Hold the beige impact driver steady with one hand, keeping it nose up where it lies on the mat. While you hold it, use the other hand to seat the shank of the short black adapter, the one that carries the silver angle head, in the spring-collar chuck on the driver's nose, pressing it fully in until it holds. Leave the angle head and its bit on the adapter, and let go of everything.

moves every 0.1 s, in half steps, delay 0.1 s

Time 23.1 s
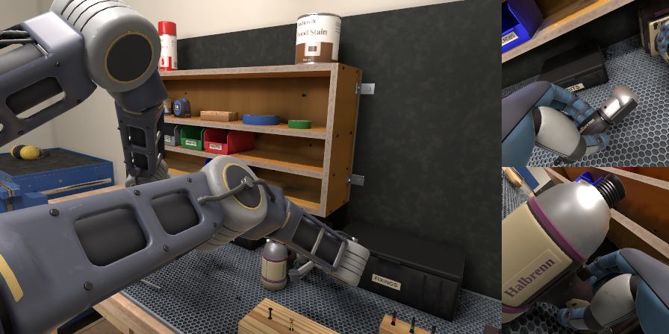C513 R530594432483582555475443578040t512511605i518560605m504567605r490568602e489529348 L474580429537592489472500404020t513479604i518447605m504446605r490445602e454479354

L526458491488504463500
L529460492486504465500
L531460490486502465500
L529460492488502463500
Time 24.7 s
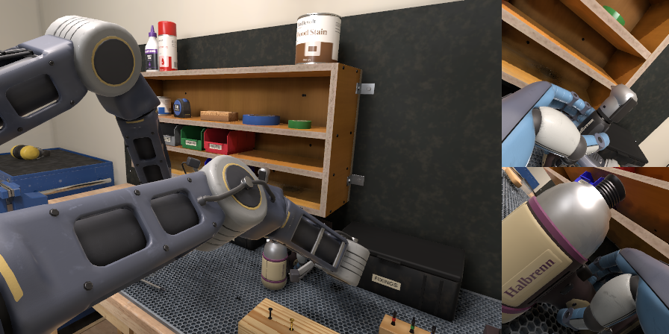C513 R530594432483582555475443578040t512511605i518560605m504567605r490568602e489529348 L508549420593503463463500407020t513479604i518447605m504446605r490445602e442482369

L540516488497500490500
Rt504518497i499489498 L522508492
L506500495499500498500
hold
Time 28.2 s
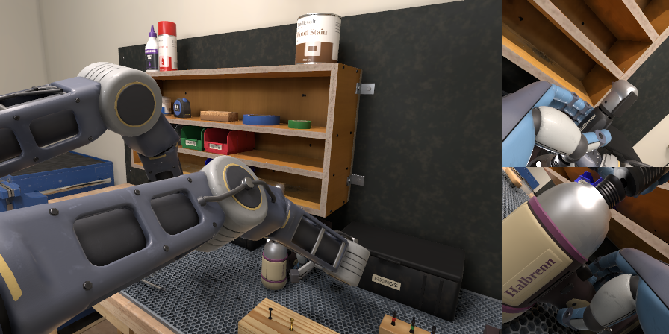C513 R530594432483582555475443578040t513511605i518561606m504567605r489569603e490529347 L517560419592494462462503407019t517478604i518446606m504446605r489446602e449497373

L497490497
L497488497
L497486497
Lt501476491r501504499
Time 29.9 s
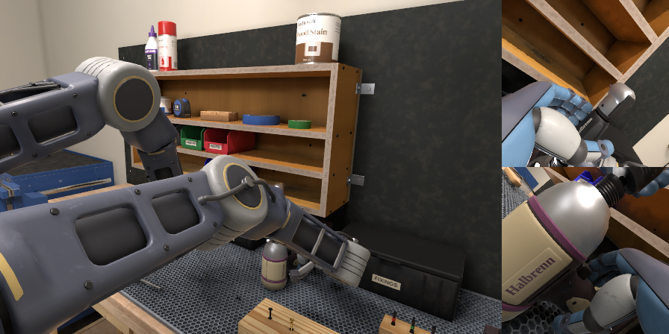C513 R530594432483582555476443578060t512503604i518576605m504576605r489576602e490529347 L516558419592494462462502407043t513489604i518433606m503434605r489433602e448495372

R497494497t500498500i500502500m500502500r500502500 L496498498t500505500i500495500m500494500r500495500
R500482487i500502500 L485498504t500508500i500491500m500490500r500491500
R503468475e488474507 L472498510
R505454465e485460507 L460498515t500505500
R505442459e488444502 L451498516
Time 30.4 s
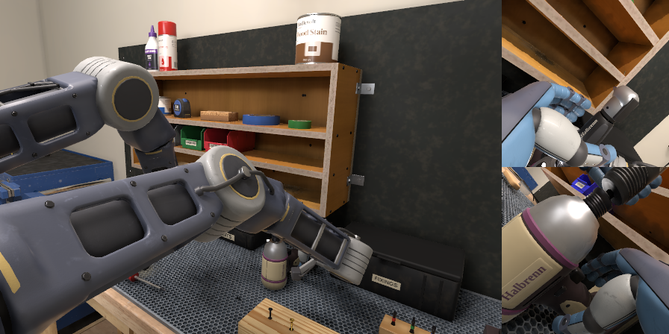C513 R530591429483582555476443578063t512502604i517577605m504577605r489577602e488525348 L513558420593494462462502407057t513495604i518426606m503426605r489425602e447495373

R504432455 L448492519
R504424451 L445486522
R504422448 L442474521
R507424448 L441464520
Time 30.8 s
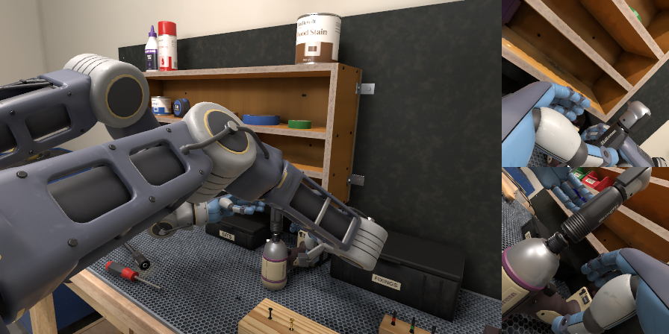C513 R532577419484582555476442578063t512502604i517577605m504577605r489577602e485511348 L502557425593494463463502407060t513497604i518425606m503424605r489424602e442494377

R514434445 L446462519
R521446444 L453466518e481480502
R523464453 L465472514
R519478466e509494492 L475480507
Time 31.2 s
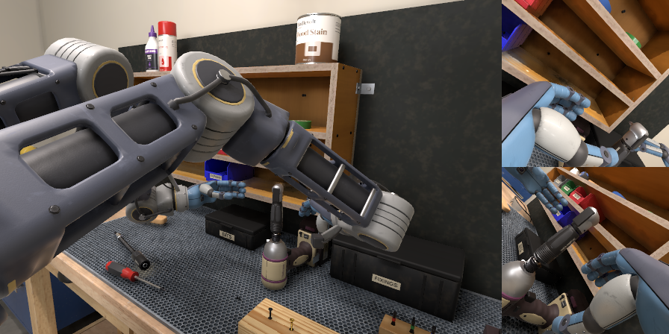C513 R535562408484582555476443578063t512502604i517577605m504577605r489577602e485498344 L491550429593494463463502407060t513497604i518425606m503424605r489424602e436488378

R510490481 L487488503
hold
hold
L499498498
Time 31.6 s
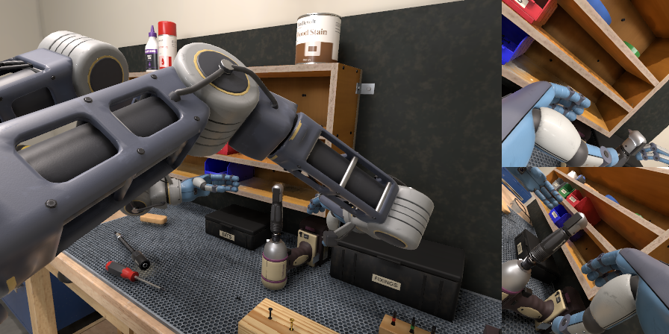C513 R538560403483582555476443578063t512502604i517577605m504577605r489577602e486497343 L487547431592494462462502407060t513497604i518425606m503424605r489424602e434486378

hold
hold
hold
R497498500
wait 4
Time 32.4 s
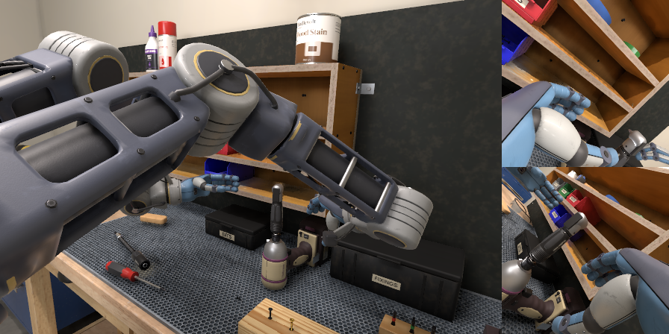C513 R538560404483582555476443578063t512502604i517577605m504577605r489577602e486497344 L487547431592494462462502407060t513497604i518425606m503424605r489424602e434486378

hold
hold
hold
hold
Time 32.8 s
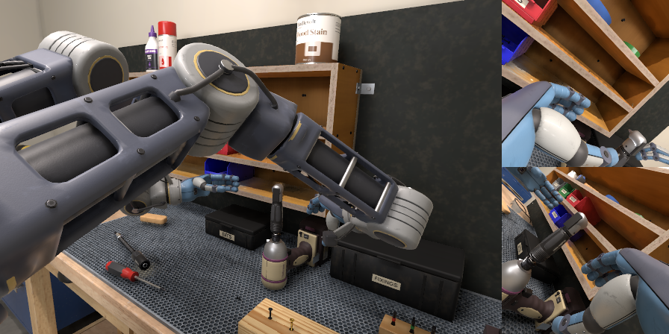C513 R538560404483582555476443578063t512502604i517577605m504577605r489577602e486497344 L487547431592494462462502407060t513497604i518425606m503424605r489424602e434486378

hold
hold
hold
hold
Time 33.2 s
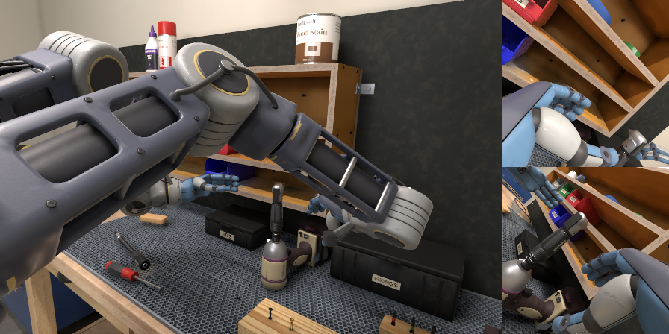C513 R538560404483582555476443578063t512502604i517577605m504577605r489577602e486497344 L487547431592494462462502407060t513497604i518425606m503424605r489424602e434486378

done
